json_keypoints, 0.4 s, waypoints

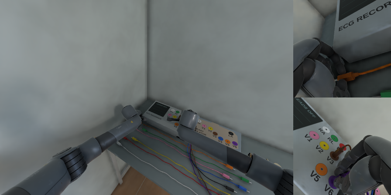R 640 -204 84, 12 -6 -99, 95 -30 13, 1, tips 17 37 123, 24 54 125, 6 55 124, -13 42 57. L 717 79 2, 1 0 -100, -99 16 -1, 1, tips 17 -32 107, 25 -57 109, 6 -44 73, -13 -41 66. Base. Camera 134 3 668, 80 2 -60, 3 -100 0
{"right": {"points": [626.6, -197.0, 203.3, 630.3, -201.3, 82.9, 650.5, -207.7, 85.7], "thumb": [16.5, 36.9, 122.9], "index": [24.1, 54.4, 124.8], "middle": [5.6, 55.2, 124.4], "ring": [-13.5, 42.1, 56.9]}, "left": {"points": [716.3, 80.1, 122.2, 706.7, 81.1, 2.1, 727.8, 77.8, 2.3], "thumb": [17.4, -32.4, 107.0], "index": [24.9, -57.0, 108.6], "middle": [5.6, -43.8, 73.5], "ring": [-13.2, -40.5, 65.6]}, "base": [0.0, 0.0, 0.000]}

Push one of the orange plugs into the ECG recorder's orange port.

{"right": {"points": [628.6, -198.9, 184.4, 630.8, -202.3, 64.1, 649.7, -208.4, 66.3], "thumb": [21.5, 69.9, 106.8], "index": [22.2, 36.4, 116.8], "middle": [5.6, 38.4, 114.7], "ring": [-13.2, 41.3, 57.3]}, "left": {"points": [719.0, 80.0, 120.5, 708.8, 80.7, 0.5, 729.1, 77.4, 0.5], "thumb": [17.6, -38.1, 105.2], "index": [23.8, -51.1, 106.2], "middle": [5.6, -43.8, 70.2], "ring": [-13.1, -40.5, 63.7]}, "base": [-0.1, 0.0, -0.001]}
